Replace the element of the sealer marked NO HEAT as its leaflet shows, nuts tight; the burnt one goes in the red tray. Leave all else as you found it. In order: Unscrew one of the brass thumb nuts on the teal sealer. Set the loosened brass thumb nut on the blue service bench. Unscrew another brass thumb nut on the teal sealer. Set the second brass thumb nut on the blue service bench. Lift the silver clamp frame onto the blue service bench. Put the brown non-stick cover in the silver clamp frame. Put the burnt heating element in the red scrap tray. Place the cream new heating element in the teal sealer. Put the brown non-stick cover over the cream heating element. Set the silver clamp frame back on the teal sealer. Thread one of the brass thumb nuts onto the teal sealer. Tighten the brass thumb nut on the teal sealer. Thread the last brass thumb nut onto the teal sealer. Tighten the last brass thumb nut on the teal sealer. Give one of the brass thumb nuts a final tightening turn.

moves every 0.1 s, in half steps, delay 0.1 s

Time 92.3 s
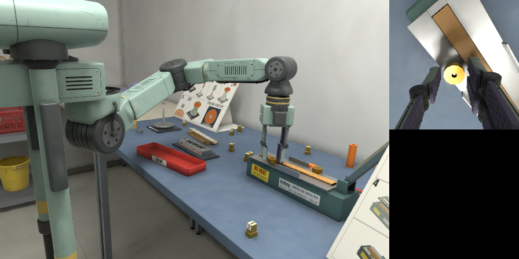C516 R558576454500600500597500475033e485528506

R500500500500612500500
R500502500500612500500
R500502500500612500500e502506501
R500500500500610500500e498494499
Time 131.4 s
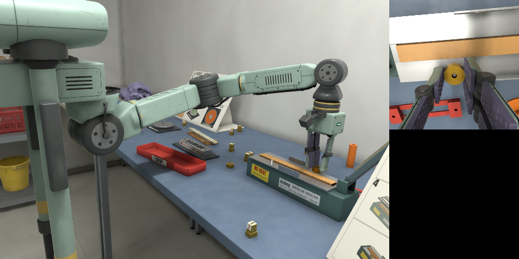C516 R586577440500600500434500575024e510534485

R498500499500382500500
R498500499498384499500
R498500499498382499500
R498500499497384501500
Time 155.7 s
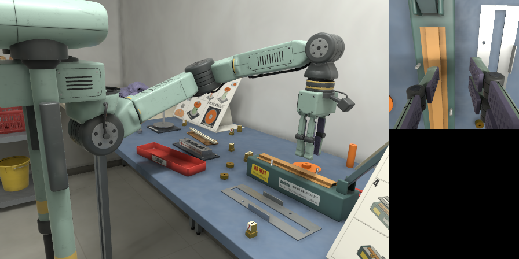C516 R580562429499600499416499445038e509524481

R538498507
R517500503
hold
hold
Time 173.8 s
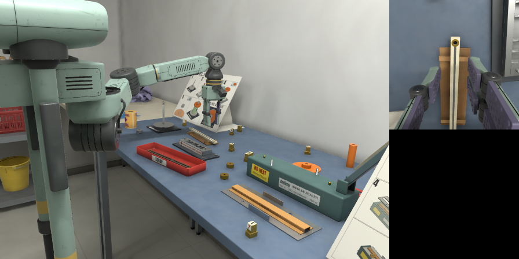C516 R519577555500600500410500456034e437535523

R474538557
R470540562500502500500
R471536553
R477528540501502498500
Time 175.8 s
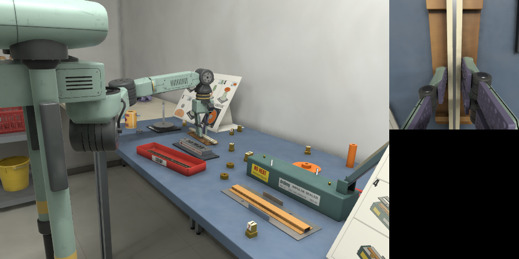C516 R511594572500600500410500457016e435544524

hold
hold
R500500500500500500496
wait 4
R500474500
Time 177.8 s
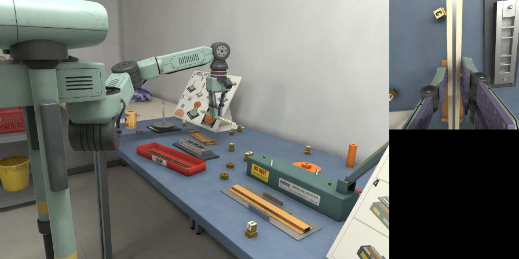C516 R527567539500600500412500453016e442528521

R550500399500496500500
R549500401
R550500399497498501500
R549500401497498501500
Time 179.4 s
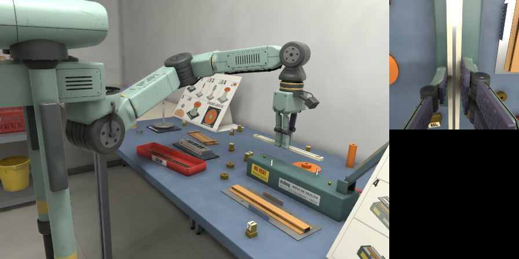C516 R570568452500600500416500446016e494521496

R511538476
R502526497
R500508500
hold
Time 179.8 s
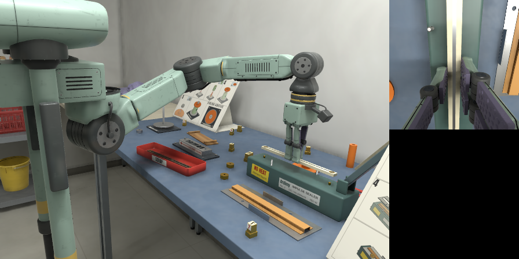C516 R573574447500600500417500445016e497523495

hold
R499514502
R499528502
R500526500
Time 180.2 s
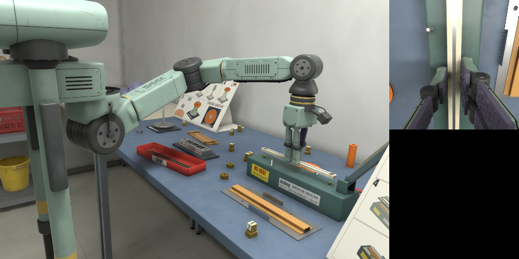C516 R572577447500600500417500445016e497525495

R500518500
R500516500
R500514500
R500510500
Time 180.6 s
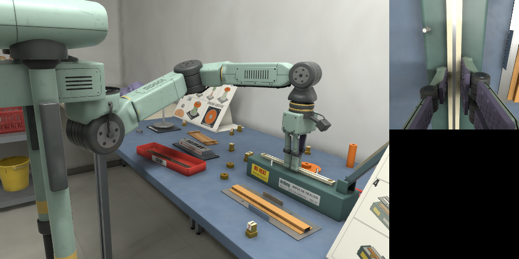C516 R572580447500600500417500445016e497526496

hold
hold
R500502500500500500514
hold
hold
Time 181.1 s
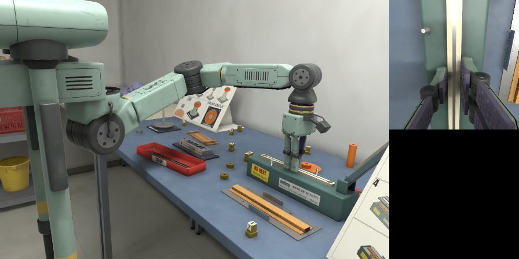C516 R572581447500600500417500445018e497526496

hold
hold
hold
R500488500500500500508
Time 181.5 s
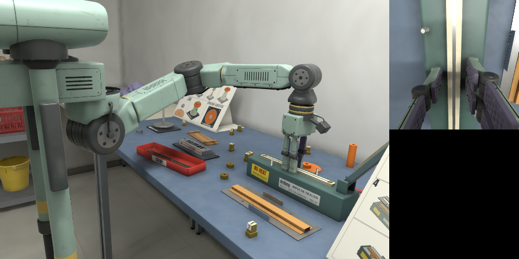C516 R572581447500600500417500445030e497526496

R500466500
R495444492
R486432481
R471446463
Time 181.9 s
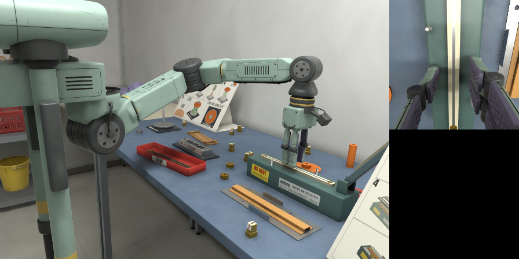C516 R572572446500600500417500445038e496521494

R458474440
R446494425
R443502421e509510496
R444514424e517522496
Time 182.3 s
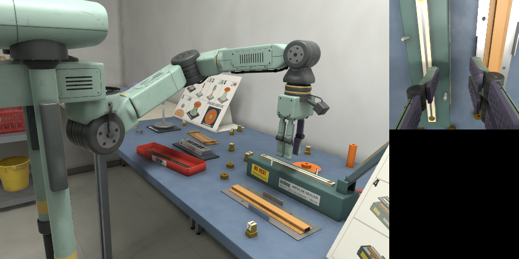C516 R562567432500600501417501445038e496519493

R451532431e515518495
R460550444
R475568465
R488570485497502501500
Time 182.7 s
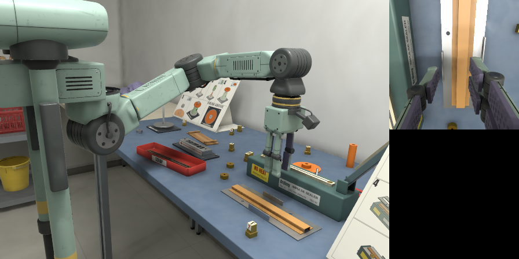C516 R552575419500600501417501445038e500523492

R496556495
R500534500
R500514500500500500500
hold
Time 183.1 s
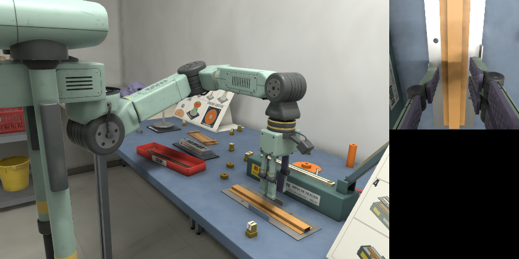C516 R551585418500600500416500445038e500527493

hold
R493514512500500500496
R484528521
R484532521
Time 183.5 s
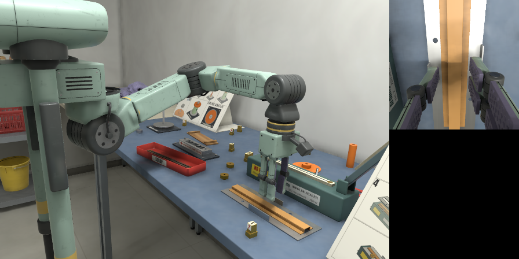C516 R550587419500600500416500445036e499528495

R490532515
R496530507
R498526503
R500514500
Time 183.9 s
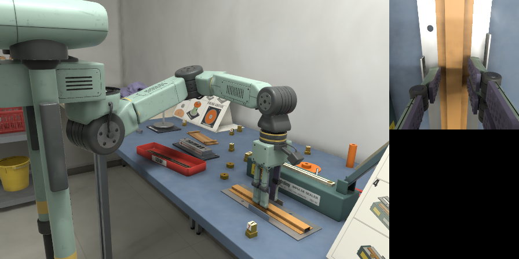C516 R548594422500600500416500445034e498531497

hold
hold
R500500500500500500485
hold
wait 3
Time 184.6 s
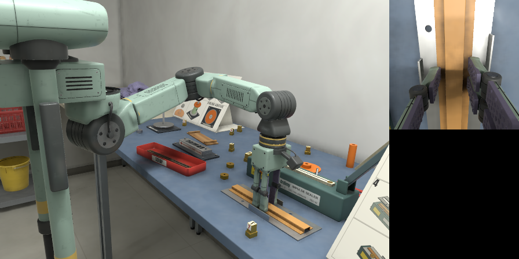C516 R548595422500600500416500445034e498531497

hold
hold
hold
hold
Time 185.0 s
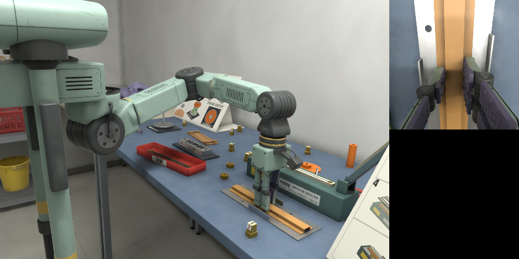C516 R548595422500600500416500445022e498531497

R500500500500500500496
hold
hold
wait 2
R500476500
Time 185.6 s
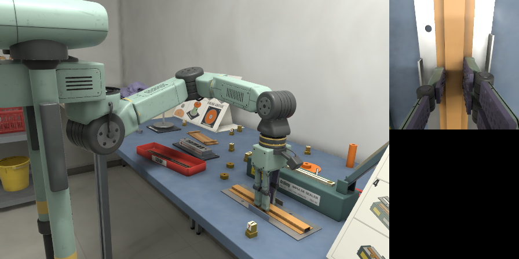C516 R548595422500600500416500445022e498531497

R500450500
R500430500
R501416503
R507408507
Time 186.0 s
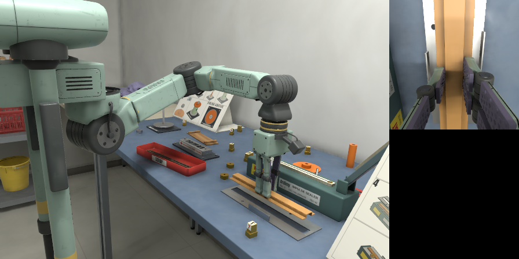C516 R548581422500600500416500446022e496525496

R516410515
R537438538
R558466558
R569488570
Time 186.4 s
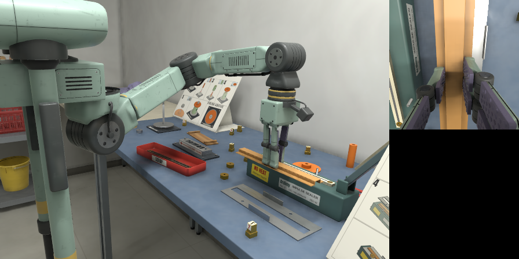C516 R556567430500600500416500445022e495520495

R570498573
R569508570
R560514559
R538528541
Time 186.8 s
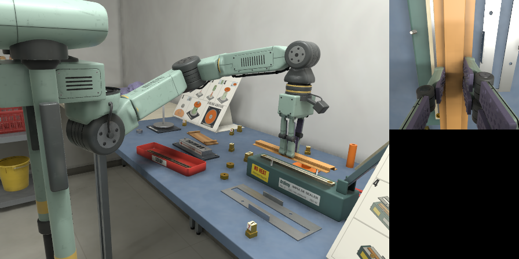C516 R570568445499600499416499445022e497524495

R517534518
R507524504
hold
hold
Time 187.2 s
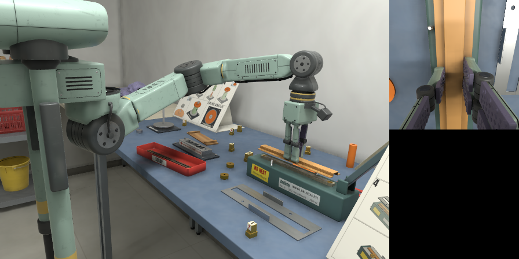C516 R572573447500600500416500445022e498526495

hold
R500516500500498500500
R500528500
R499528502
R497520501
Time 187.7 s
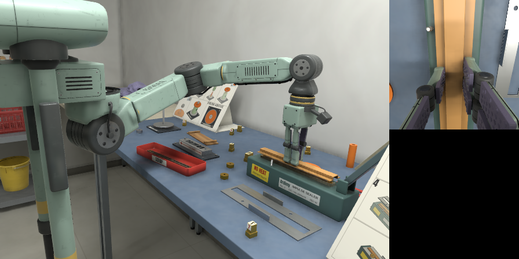C516 R572576447500600500417500445022e498528496

R498516499
R500514500
hold
R500502500
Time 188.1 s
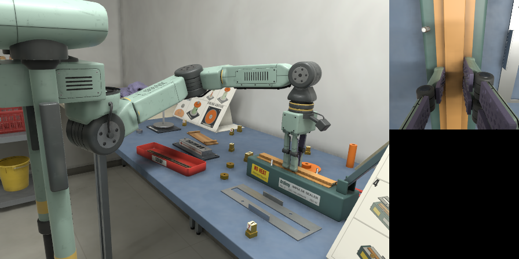C516 R572580447500600500417500445022e498529497

hold
hold
R500502500500500500512
hold
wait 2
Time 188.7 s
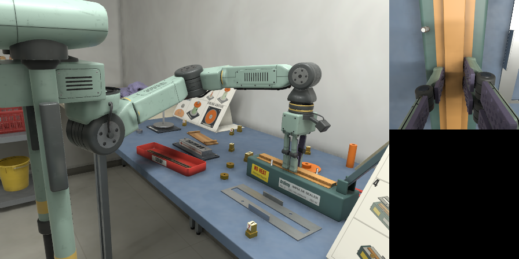C516 R572580447500600500417500445034e498529497

hold
hold
R500486500500500500540
R500464500500500500540
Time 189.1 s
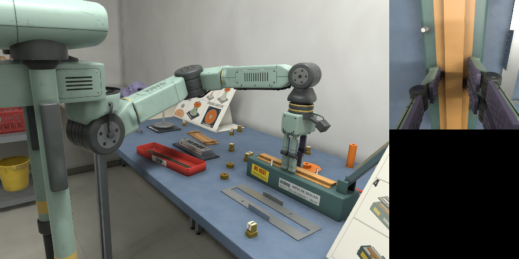C516 R572579447500600500417500445034e497529497

R494448491500500500540
R484440476500500500540
R470450457500500500540
R454476435500502500540
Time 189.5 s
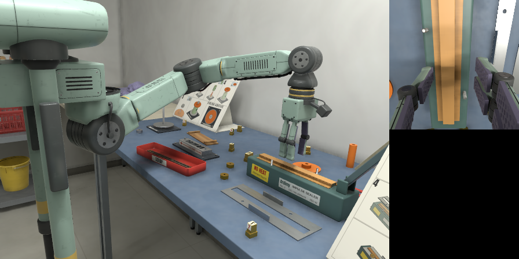C516 R569567442500600500417500445061e497523494

R445498422500502500540
R445504422500500500532
R447516424
R453536432
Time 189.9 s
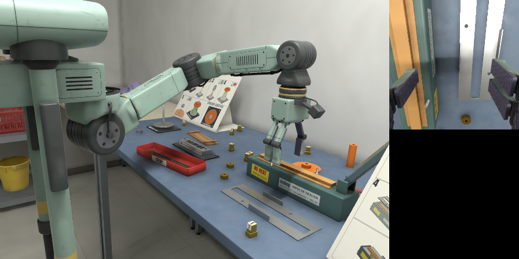C516 R557568425501600500416501445097e497520492

R464558449
R479576470
R490574486
R498556496
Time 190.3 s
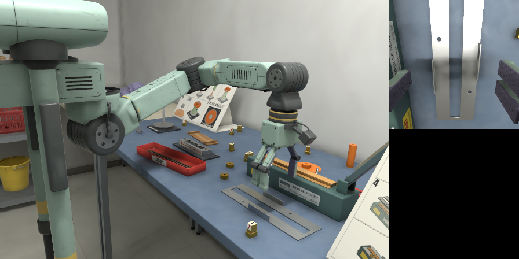C516 R551583417500600500416501445102e500525492

R500534500
R499514502
hold
R500500500
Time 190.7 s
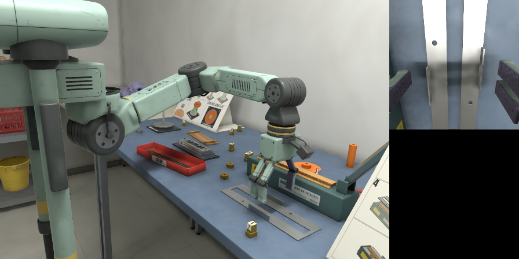C516 R551587417500600500416500445102e501527492

hold
R497508505500500500497
R489524517500500500497
R485536524
R486538522
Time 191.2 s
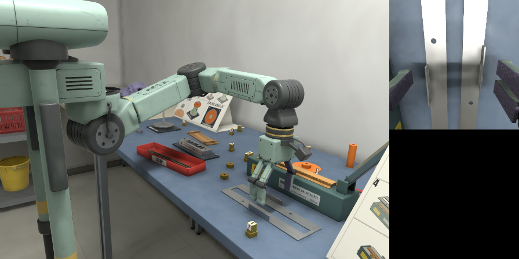C516 R550591419500600500416500445099e499529495

R491532514
R497530505
R497522501
hold
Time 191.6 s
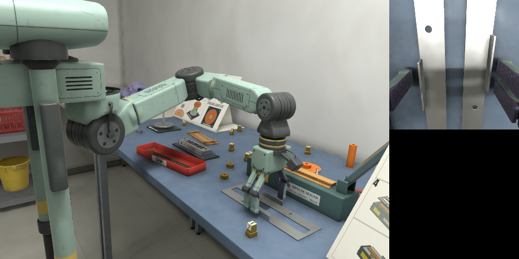C516 R548598422500600500416500445099e498532497

R500502500
R502500501500500500480
hold
R500500500
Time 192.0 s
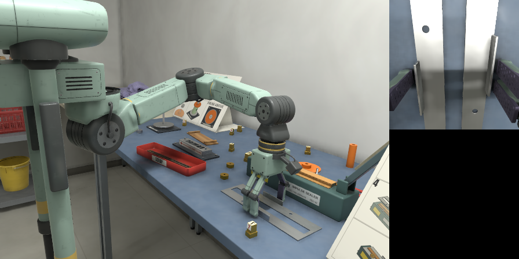C516 R548598422500600500416500445095e498532497

hold
hold
hold
hold
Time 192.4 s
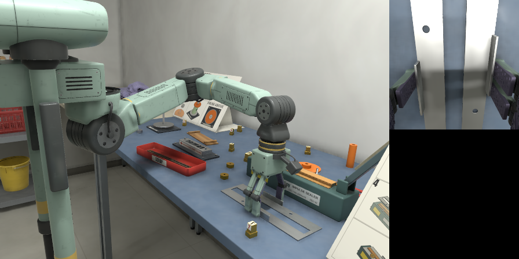C516 R548598422500600500416500445086e498532497

R500500500500500500490
hold
hold
hold
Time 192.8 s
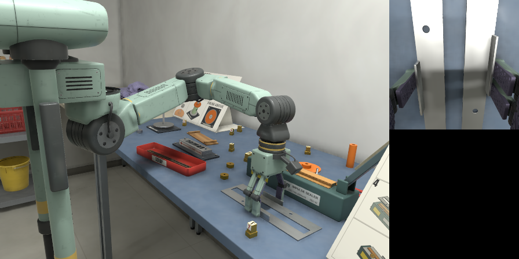C516 R548598422500600500416500445086e498532497

hold
R500474500
R500444500
R500420500
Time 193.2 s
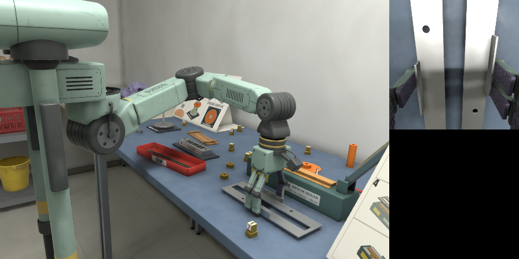C516 R548593422500600500416500445085e497529497

R501404503
R502396511e487464494
R506400525
R517434556
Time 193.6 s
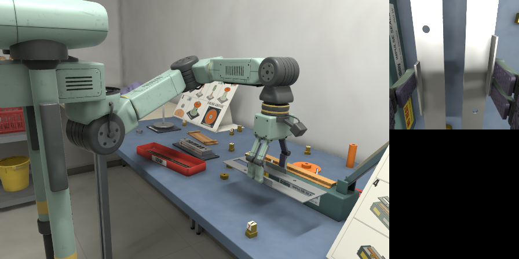C516 R549569426500600500416500445085e494521496

R532466584
R553488588
R572498577
R586510552
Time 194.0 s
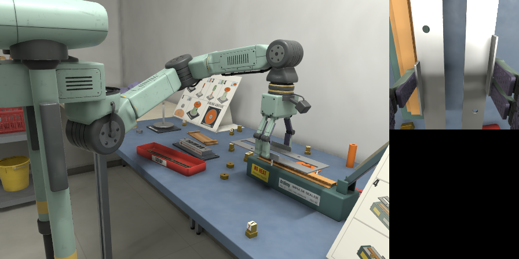C516 R559567442500600499416499445085e491523499

R587520531
R560532514
R527538505
R507526500
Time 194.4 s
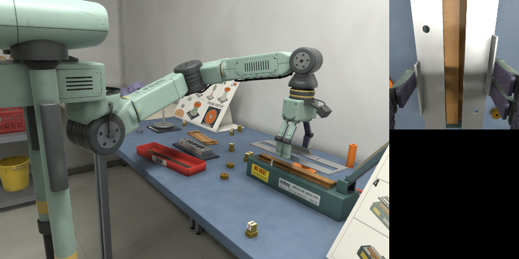C516 R572573447500600500416499445085e498527496

hold
hold
hold
R500510500
R500520500
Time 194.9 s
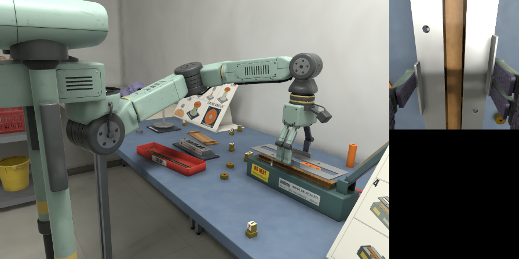C516 R572574447500600500416500445085e498528496

R500522500
R500518500
R500514500
R500514500
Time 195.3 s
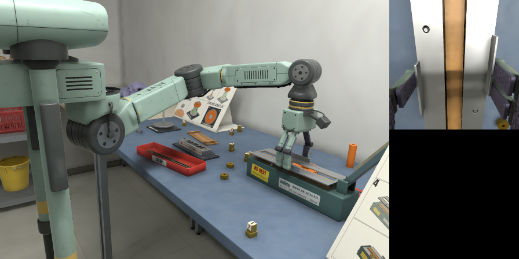C516 R572579447500600500416500445086e498530497

R500514500
R501516498
R500508500
hold
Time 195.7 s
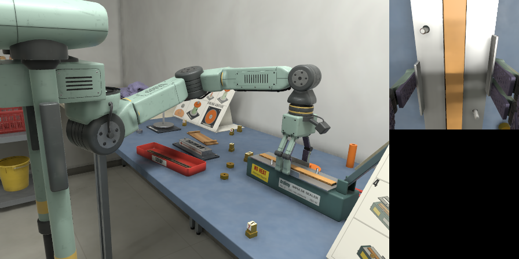C516 R572581447500600500416500445086e498531497

hold
R500504500500500500514
hold
hold
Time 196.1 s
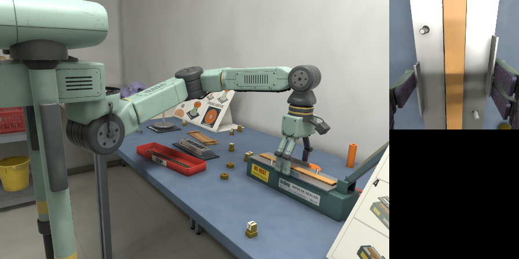C516 R572582447500600500416500445093e498531497

hold
hold
hold
R500486500
R500462500
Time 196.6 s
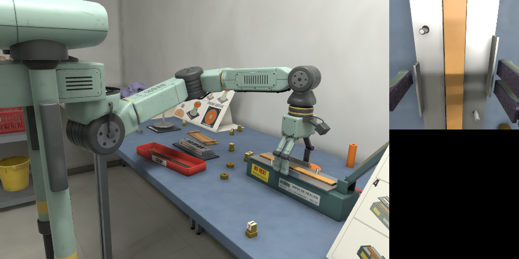C516 R572582447500600500416500445100e498530497

R497440501500488500460
R495430504500466500460
R481442519502440501460
R462470542500414500460
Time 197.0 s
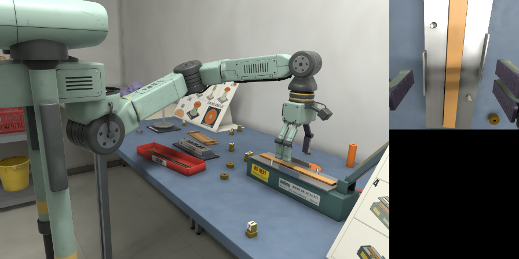C516 R571569448500600500428500431091e495523496

R446494558500400500460
R440500564499396502460e431486546
R440500564499394502500e432500547
R440502564500394500500e428498542
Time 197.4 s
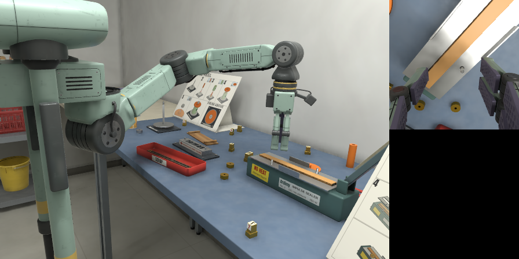C516 R560567460500600500494500400056e480519506

R440500564500394500500e430506539
R440498561499396502500e430502532
R440500564499392502500e425498528
R440502564499394502500e427504525
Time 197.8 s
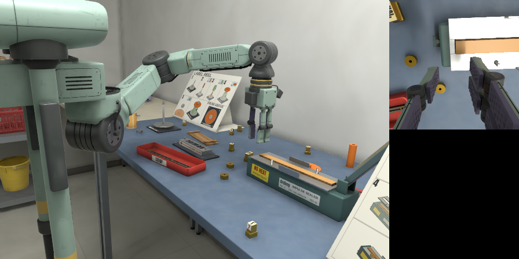C516 R546567474501600500568499427038e463519513

R445510557499396502500e429500519
R452528550501394503500e441512519
R464546539502402501500e458524518
R481564523500416500500
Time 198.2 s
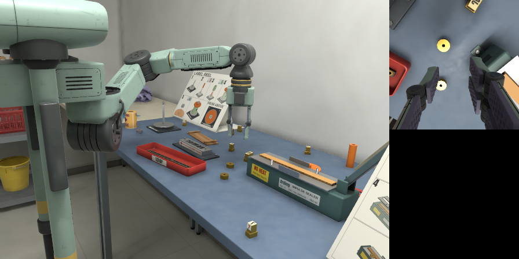C516 R535571486501600500600499497038e450522518

R491566511499434502500
R496552502499454502500
R500532500500474500500
R500514500
